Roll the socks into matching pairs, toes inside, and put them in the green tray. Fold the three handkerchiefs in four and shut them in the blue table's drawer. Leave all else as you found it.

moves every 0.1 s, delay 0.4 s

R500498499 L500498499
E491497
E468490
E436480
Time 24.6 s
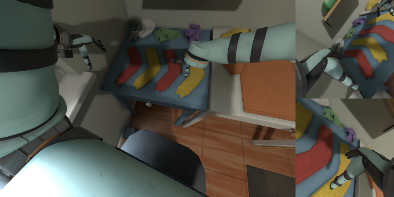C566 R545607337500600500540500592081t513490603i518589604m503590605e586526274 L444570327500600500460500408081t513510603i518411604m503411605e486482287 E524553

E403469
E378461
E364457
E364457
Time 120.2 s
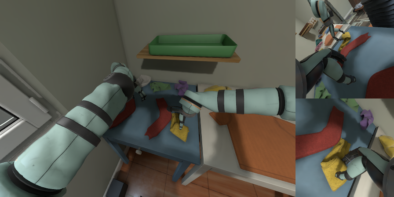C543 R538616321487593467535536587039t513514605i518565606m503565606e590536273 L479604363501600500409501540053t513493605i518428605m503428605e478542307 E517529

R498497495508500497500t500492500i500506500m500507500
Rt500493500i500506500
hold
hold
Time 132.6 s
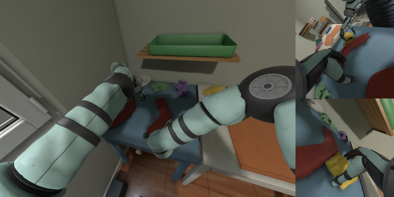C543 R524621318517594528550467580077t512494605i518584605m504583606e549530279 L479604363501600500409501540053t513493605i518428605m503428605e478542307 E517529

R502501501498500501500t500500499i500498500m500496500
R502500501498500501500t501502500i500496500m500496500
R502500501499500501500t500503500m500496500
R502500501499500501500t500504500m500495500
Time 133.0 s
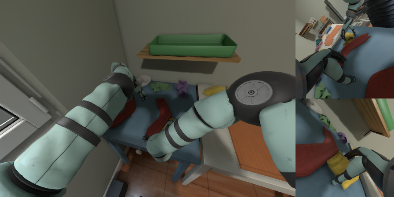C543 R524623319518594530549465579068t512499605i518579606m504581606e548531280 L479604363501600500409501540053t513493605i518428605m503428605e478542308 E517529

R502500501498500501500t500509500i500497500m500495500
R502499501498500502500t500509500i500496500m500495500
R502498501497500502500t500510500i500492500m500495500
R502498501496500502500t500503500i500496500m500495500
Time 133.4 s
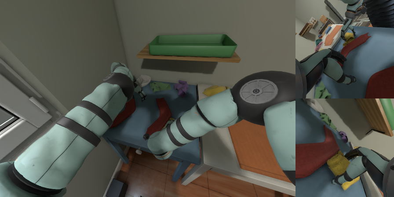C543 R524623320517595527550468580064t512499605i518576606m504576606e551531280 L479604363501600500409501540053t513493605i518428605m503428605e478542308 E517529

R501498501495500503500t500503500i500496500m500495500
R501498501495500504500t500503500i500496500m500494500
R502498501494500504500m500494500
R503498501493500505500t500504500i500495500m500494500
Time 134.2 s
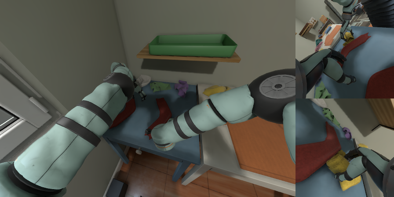C543 R525623321509599514552483584041t513512605i518566606m504564606e560531280 L479604363501600500409501540053t513493605i518428605m503428605e478542308 E517529

R502497501492500505500t500505500
Rt501507499i500494499m500497499
R500498500499500501500t502518495i500487496m500492497
R500499499t502521493i499484495m500490497
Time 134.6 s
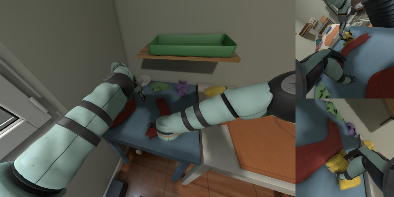C543 R525623322501600502553498585033t513515605i518561606m504560606e566532280 L479604363501600500409501540053t513493605i518428605m503428605e478542308 E517529

Rt501512497i499491498m500494499
Rt500504499i500497499m500498500
Rt500497501i500501501m500500501
Rt500495502i500502501
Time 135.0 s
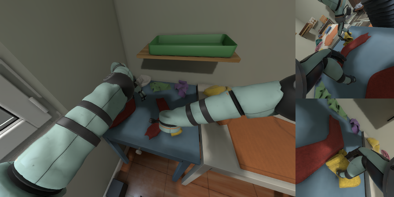C543 R526622322496600494553507585015t513526603i518552604m504554604e569532279 L479604363501600500409501540053t513493605i518428605m503428605e478542307 E517529

R501498498t500496501i500501501
R501498496499499501500
R501498493497499502500t500501500m500499500
R502498489495498503500i500499500
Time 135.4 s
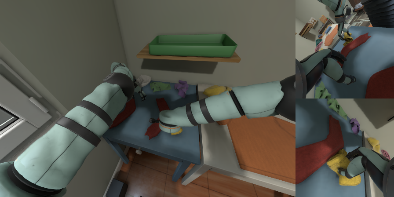C543 R526622322496600494553507585015t513525603i518552605m504553605e569532279 L479604363501600500409501540053t513493605i518428605m503428605e478542308 E517529

R503497487493498504500
R504496487492498505500
R504496488491497505500
R505496492491497505500i500499500m500499500
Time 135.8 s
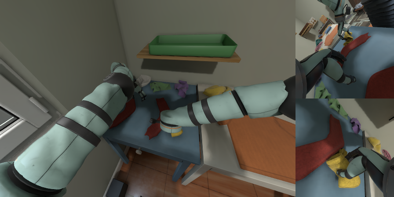C543 R526622320494599491552510585019t513522605i518553605m504553605e572532279 L479604363501600500409501540053t513493605i518428605m503428605e478542307 E517529

R505496495490498506500
R505496496489498506500
R506496496488498506500
R506496496487498507500t500502500m500499500
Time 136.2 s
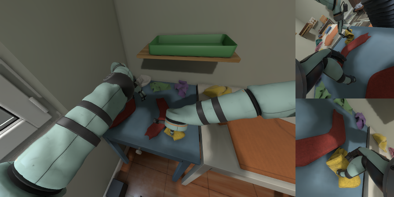C543 R527621315488597479547524585018t513522605i518553605m504552605e579531277 L479604363501600500409501540053t513493605i518428605m503428605e478542308 E517529

R505497497487498507500
R504498498487498507500i500499500
R503498500487499506500i500498500m500499500
R503499503486499506500
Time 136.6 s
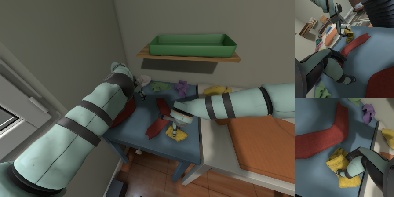C543 R529620313480590462541543580018t513522605i518552606m504552605e585534275 L479604363501600500409501540053t513493605i518428605m503428605e478542307 E517529

R503500505485498507500t500502500m500498500
R504500507485498507500
R505500508485498507500t500503499
R505500509486498507500i500498499m500498499
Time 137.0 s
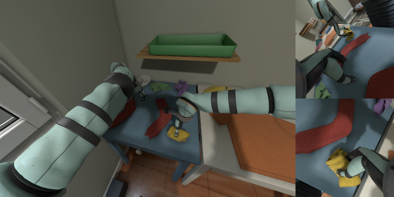C543 R531619312473578444534562570017t513523605i518552606m504552606e586538276 L479604363501600500409500540053t513493605i518428605m503428605e478542307 E517529

R504500508488498506500
R503500505491498504500
R501499503495499502500
hold
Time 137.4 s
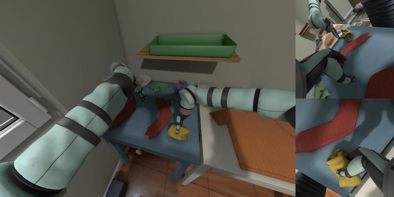C543 R532619315467560427525580554015t513523605i518551606m504551606e581546278 L479604363500600500409500540053t513493605i518428605m503428605e478542307 E517529

R501499498500500500500
hold
hold
hold
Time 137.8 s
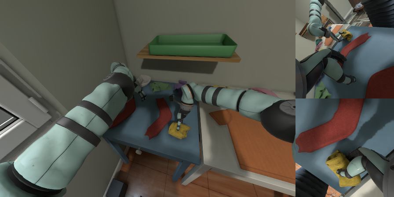C543 R533619318466549420519587545014t513523605i518550605m504550605e576550279 L479604363501600500409501540053t513493605i518428605m503428605e478541307 E517529

R500499500504500499500
R501499501508500497500i500499500m500499500
R502500501512500494500t500501500i500501500m500501500
R502500502515500493500i500503500m500503500
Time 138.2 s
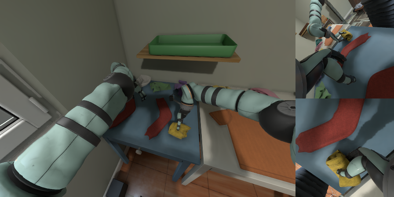C543 R533619318466549420519587545014t513523605i518550605m504550605e576550279 L479604363501600500409501540053t513493605i518428605m503428605e478542307 E517529

R502500503516500493500t500497500i500508500m500508500
R502499502516500494500t499500500i500504500m500504500
R501498501517500494500t500496500i500507500m500507500
R501498500517500493500t500498500i500502500m500502500
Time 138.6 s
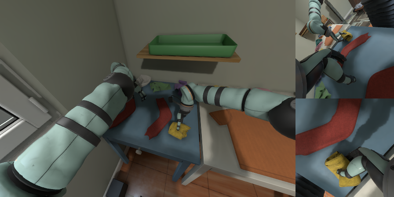C543 R534620319469561427524579556016t513523605i518551605m504551605e579547279 L479604363501600500409501540053t513493605i518428605m503428605e478541307 E517529

R501497500516500493500t500495500i500504500m500504500
R500498500515500493500t500498500i500501500m500501500
R500498500512500495500t500496500i500503500m500503500
R500498500507500497500t500499500
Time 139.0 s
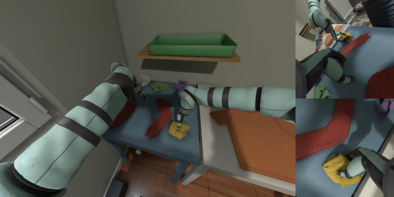C543 R535621321478582448532557576026t513520605i518559605m504558606e584539276 L479604363501600500409501540053t513493605i518428605m503428605e478542307 E517529

R500495499502500499500t500496500i500504500m500504500
R500492499497500501500t500498500i500502500m500502500
R501488500495500502500t500495500i500505500m500505500
R500485499496500502500t500499500i500501500m500502500
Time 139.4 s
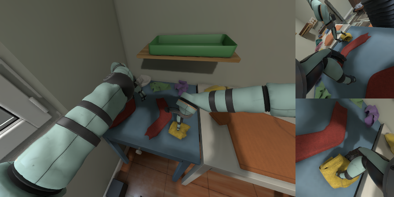C543 R535621322484591463536541584031t513517605i518561605m504560606e584535276 L479604363501600500409501540053t513493605i518428605m503428605e478542308 E517529

R498482497500500500500t500495500i500505500m500505500
R495479496505500498500t500499500i500501500m500502500
R492477494509500496500t500494500i500506500m500505500
R490476492512500495500t500498500i500501500m500501500
